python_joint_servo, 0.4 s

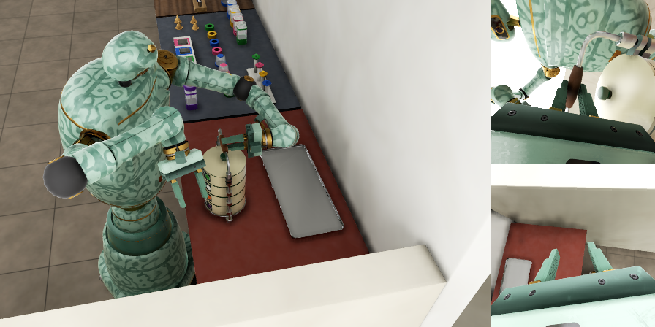R joints 157 49 -120 132 -121 115 -106, 404 -273 1185, 43 -37 -82, -65 -76 0, 54. L joints 75 27 -75 78 -67 128 -46, 371 59 1078, -87 -49 -2, 2 1 -100, 21. Torso joints 316. Base. Camera 777 -999 2134, -21 67 -71, 95 32 2
right.servo_j([2.747, 0.848, -2.088, 2.309, -2.109, 2.011, -1.853])
right.gripper.move(0.054)
left.servo_j([1.316, 0.474, -1.302, 1.364, -1.173, 2.232, -0.801])
left.gripper.move(0.021)
torso.move(0.316)
base.move(0.000, 0.000, 0.000)

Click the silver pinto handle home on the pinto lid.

right.servo_j([2.750, 0.847, -2.087, 2.305, -2.106, 2.014, -1.857])
left.servo_j([1.321, 0.478, -1.303, 1.378, -1.188, 2.216, -0.792])
left.gripper.move(0.000)
torso.move(0.315)
